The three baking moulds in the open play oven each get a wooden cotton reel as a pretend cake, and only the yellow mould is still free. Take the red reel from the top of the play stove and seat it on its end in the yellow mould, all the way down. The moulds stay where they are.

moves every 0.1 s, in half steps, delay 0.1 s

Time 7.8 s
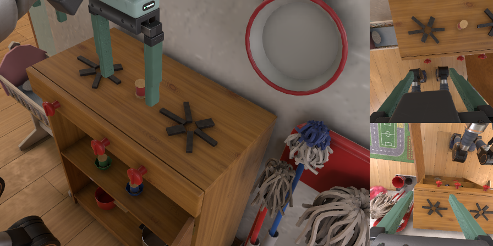C545 R489582345501600500424500564080e463530279 L438595419500600500577500436080e373545448

hold
R502502501
R506506500501496498500
R513516500501492496500
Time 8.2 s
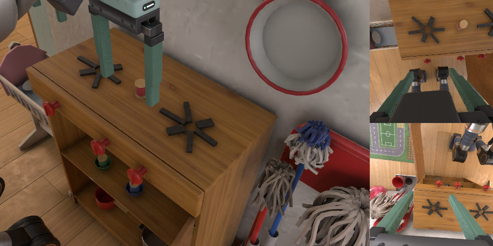C545 R489583345501600500424500564080e463530279 L438595419500600500577500436080e373545448

R520528503501486492500
R528538504502480490500
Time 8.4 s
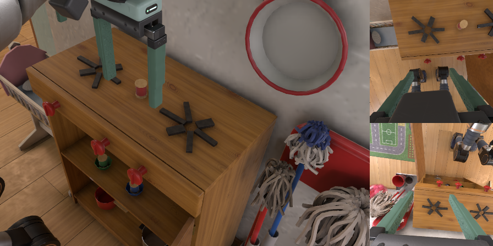C545 R490584345502600501422501562080e463531279 L438595419500600500577500436080e373545448

R534548506502474488500e513524494
R538556508502468484500
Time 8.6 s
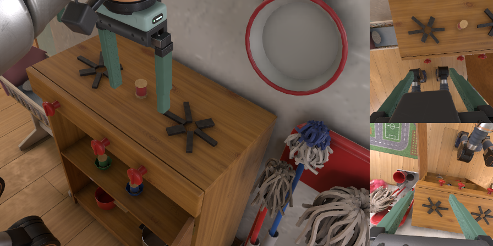C545 R493588346506600501417504556080e465534278 L438595419500600500577500436080e373545448

R540564513501460479500
R540568519501452479500
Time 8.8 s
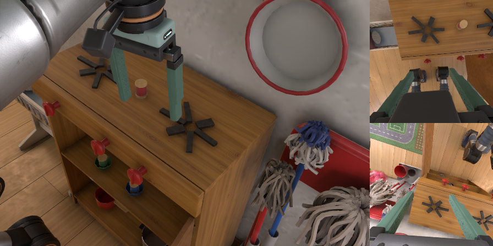C545 R497594347511599503412508546080e466537278 L438595419500600500577500436080e373544448

R537576527502444477500
R529578537504438474500
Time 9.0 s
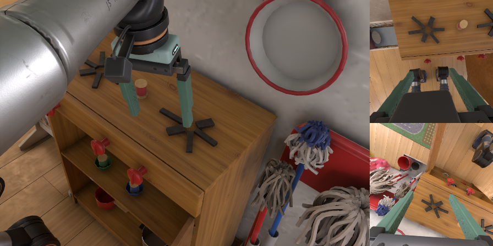C545 R501601349517598506406515530080e469541277 L438595419500600500577500436080e373544448

R521574546503434469500
R511570555502426467500e518564498
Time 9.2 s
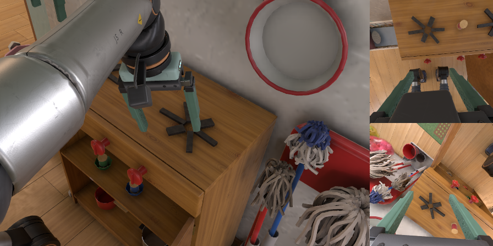C545 R504610352524596512403524508080e471547276 L438595419500600500577500436080e373544448

R498566563502422467500e516570497
R490558567501420462500e512564502
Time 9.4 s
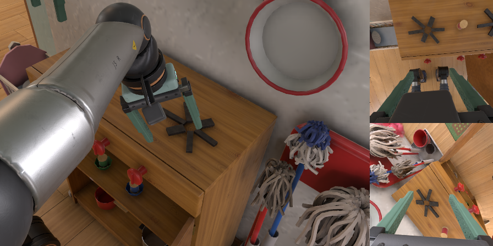C545 R506616357530594518406532489080e473554276 L438595419500600500577500436080e373544448

R484550566498420459500e510560502
R478540564496422454500
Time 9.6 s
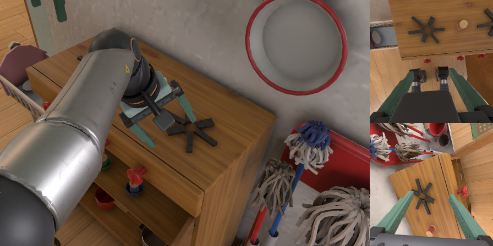C545 R504625366536588532423547456080e474562276 L438595419500600500577500436080e373545448

R478532560491424450500
R475526555488428446500
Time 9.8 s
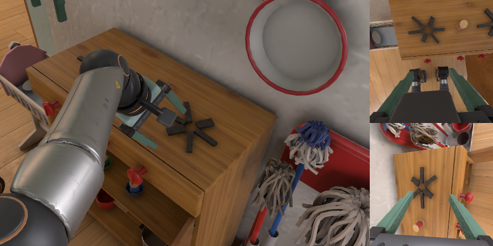C545 R502629373539582542448557437080e475568277 L438595419500600500577500436080e373545448

R477518549487432444500e504542512
R478512547488436442500e504532512
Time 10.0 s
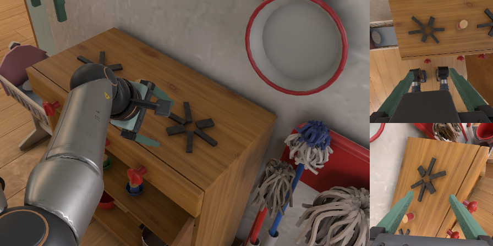C545 R499632379542576550479562424080e476575278 L438595419500600500577500436080e373545448

R476506547488440442500e503532514
R470504544486444441500e504532517
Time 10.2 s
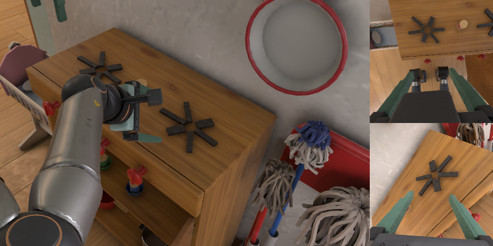C545 R496633384544569558511559420080e476578280 L438595419500600500577500436080e373545448

R469496542487450444500
R465492542490454447500
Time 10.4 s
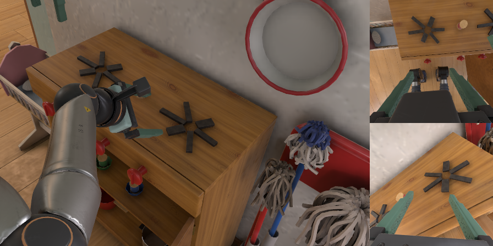C545 R493634388546562564540550423080e477582281 L438595419500600500577500436080e373544448

R462492539492458452500
R461490537493462455500e504520517
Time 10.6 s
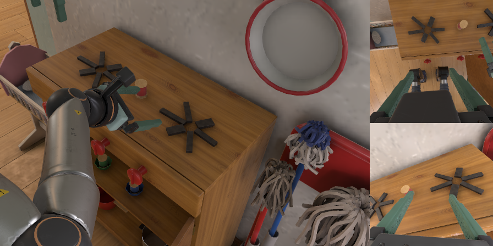C545 R489633393546555570562536431080e477585283 L438595419500600500577500436080e373544448

R462490533494468459500e506516517
R467488526498474465500e502514511
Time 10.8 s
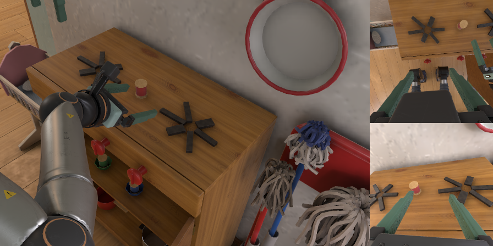C545 R485632397544549575577523440080e477588285 L438595419500600500577500436080e373545448

R471490521498478471500e501512509
R475492516498482478500
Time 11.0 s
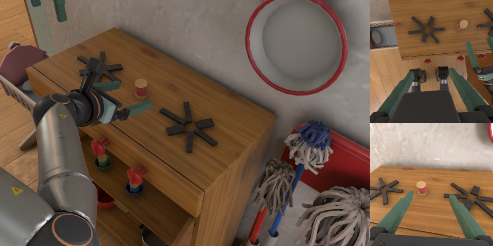C545 R481631400542544579585511448080e477590286 L438595420500600500577500436080e373545448

R482494513499488485500
R492498505500494494500
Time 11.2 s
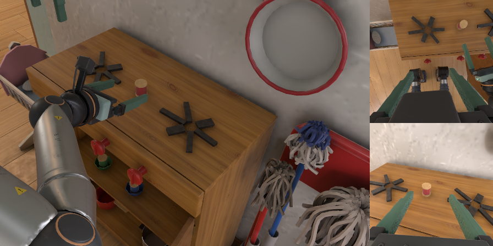C545 R478630402541540582589503455080e477591287 L438595419500600500577500436080e373545448

hold
hold
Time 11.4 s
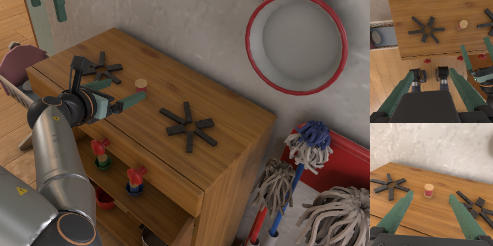C545 R477630402540539583590500457080e477591287 L438595419500600500577500436080e373545448

R504506512500500500484
R508514524
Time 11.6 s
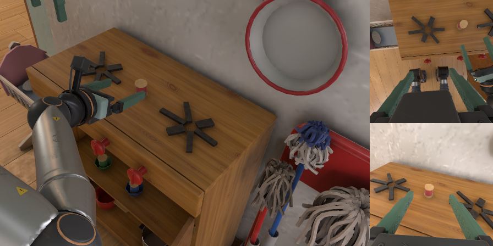C545 R477630402539539583590500457080e477591287 L438595419500600500577500436080e373545448

R513524539
R518530549
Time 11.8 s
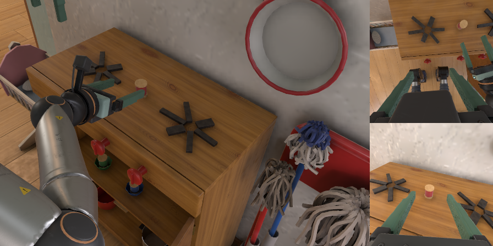C545 R478631405540539583590500457066e478594289 L438595419500600500577500436080e373545448

R519530552
R520528550
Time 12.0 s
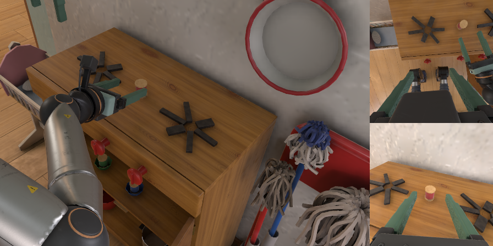C545 R480634410539539583590500457064e478598294 L438595419500600500577500436080e373545448

R516524542
R513520533
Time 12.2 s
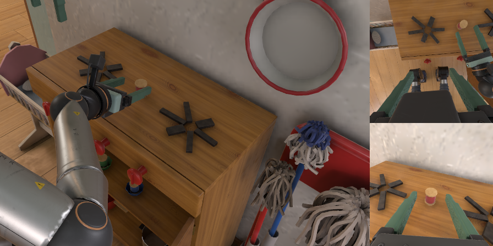C545 R482637416540539583590500457064e477602299 L438595419500600500577500436080e373545448

R511514523
R509508516
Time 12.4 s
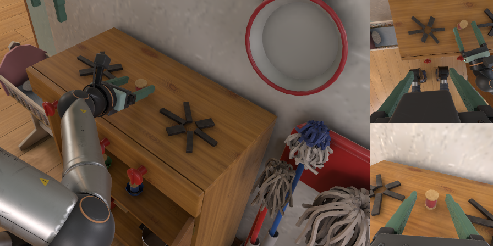C545 R483640419540539583590500457064e477604302 L438595419500600500577500436080e373545448

hold
R501502503
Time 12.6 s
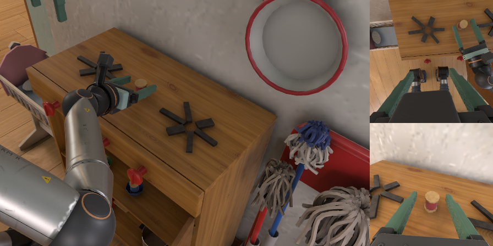C545 R484641421540539583590500457064e477605304 L438595419500600500577500436080e373545448

hold
hold
R500500500500500500460
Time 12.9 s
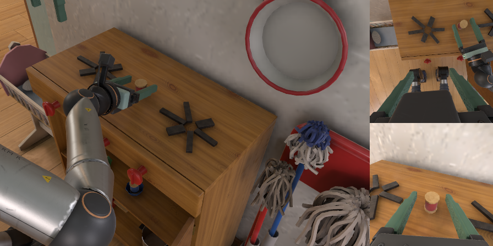C545 R484641422539539583590500457064e477606304 L438595419500600500577500436080e373545448

R500500500500500500460
R500500500500500500460
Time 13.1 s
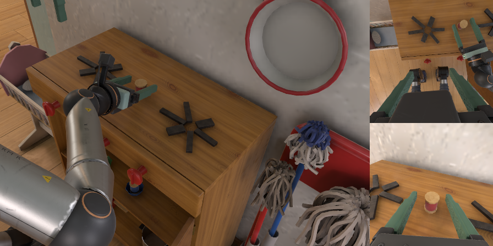C545 R484641422539539583590500457060e477606304 L438595419500600500577500436080e373545448

R500500500500500500460
R500500500500500500460
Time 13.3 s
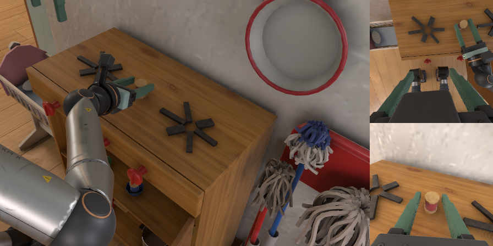C545 R484641422539539583590500457042e477606304 L438595419500600500577500436080e373545448

R500500500500500500463
hold
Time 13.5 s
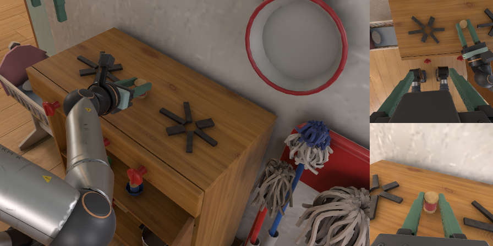C545 R484641422539539583590500457031e477606304 L438595419500600500577500436080e373545448

hold
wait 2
R498484495 L500498500
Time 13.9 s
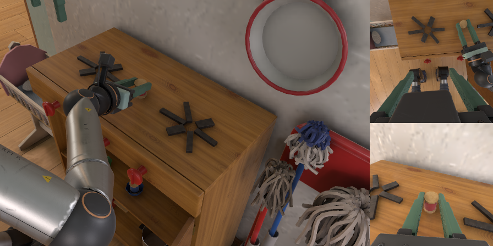C545 R484641422539539583590500457031e477606304 L438595419500600500577500436080e373545448

R497464486500498500500 L500496500
R495446468500494500500 L500492500
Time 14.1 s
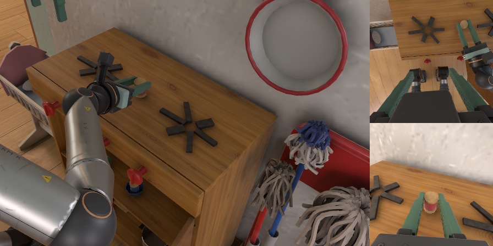C545 R484639421539539583590500457031e477605303 L438595420500600500577500436080e373545448

R494442448500490500500 L500490500
R490452424500486500500 L500488500
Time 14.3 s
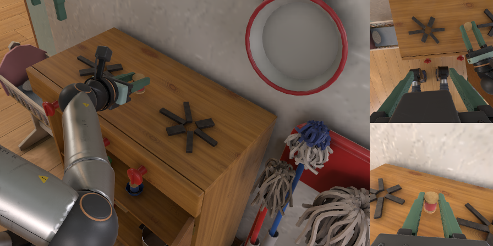C545 R484632417537539584592500460031e479600300 L438594420500600500577500436080e373544448

R488470408502482501500 L501486498
R485492409503482499500 L501486498
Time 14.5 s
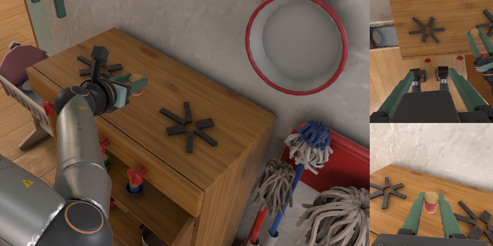C545 R482628408532539586594500465031e479591291 L438593420500600500577500436080e373544448

R484508417501484498500 L500488500
R481518420500486500500 L499488502
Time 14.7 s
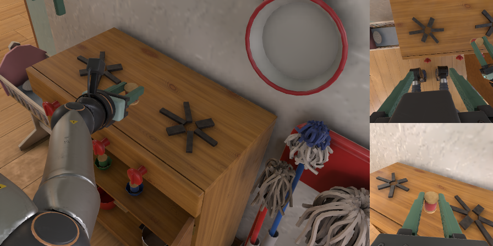C545 R481628398527538588596500471031e477581282 L438591419500600500577500436080e373543447

R476524423500488500500 L500486500
R469530422502488501500 L500486500
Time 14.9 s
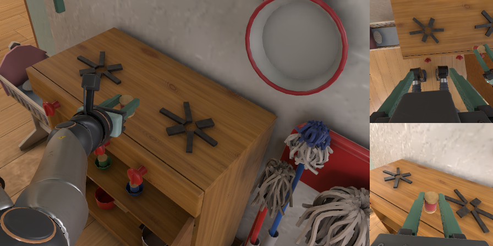C545 R479630389523539589597500476031e475571277 L438590420500600500577500436080e373542447

R464536420502490501500 L500486500
R457540415500492500500 L500486500
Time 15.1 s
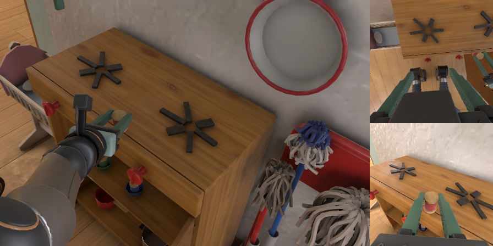C545 R475634380519539590598500479031e473564274 L438588420500600500577500436080e373542446

R454538417500494500500 L500486500
R459536427502496501500 L500490500
